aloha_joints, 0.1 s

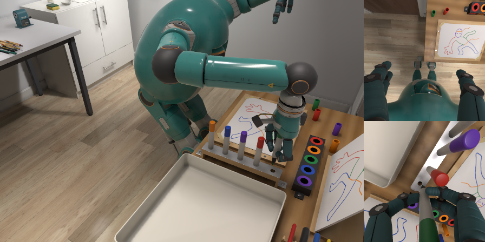R joints 106 93 -73 83 105 -93 -109, 528 -446 902, -4 6 -100, -58 81 7, 7, tips 0 -15 130, 12 10 131, -12 8 131. L joints 140 45 -53 97 -58 115 6, 372 23 1127, 0 0 -100, 0 -100 0, 126, tips 0 75 145, 12 -74 147, -12 -74 147. Torso joints 362. Base. Camera 594 -1041 1424, -42 68 -60, 86 51 -1
[2.445, 0.791, -0.933, 1.694, -1.015, 2.012, 0.100, 1.00, 0.000, 0.075, 0.145, 0.012, -0.074, 0.147, -0.012, -0.074, 0.147, 1.859, 1.615, -1.282, 1.448, 1.837, -1.616, -1.909, 0.05, 0.000, -0.015, 0.130, 0.012, 0.010, 0.131, -0.012, 0.008, 0.131, 0.362, 0.000, 0.000, 0.000]

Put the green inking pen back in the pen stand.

[2.446, 0.791, -0.933, 1.694, -1.015, 2.012, 0.100, 1.00, 0.000, 0.075, 0.145, 0.012, -0.074, 0.147, -0.012, -0.074, 0.147, 1.819, 1.603, -1.289, 1.434, 1.822, -1.571, -1.925, 0.00, 0.000, -0.001, 0.121, 0.012, -0.007, 0.118, -0.012, -0.002, 0.126, 0.362, 0.000, 0.000, 0.000]
